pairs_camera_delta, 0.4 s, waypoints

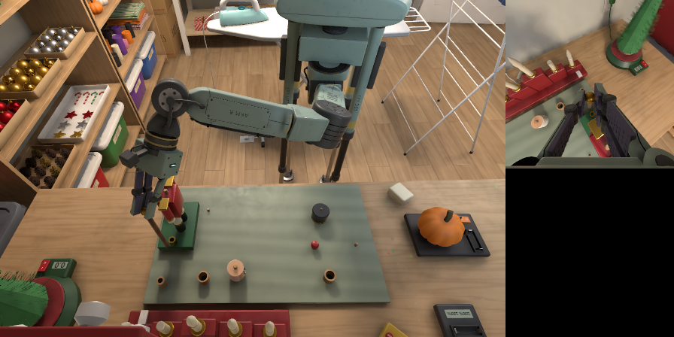R -232 86 617, -31 90 30, -84 -40 36, 15. Camera 1651, -4 -62 -78

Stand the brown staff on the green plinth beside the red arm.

position x=+3 y=-12 z=+22 rotation rx=+0.5 ry=+0.0 rz=-0.6 grip=-8
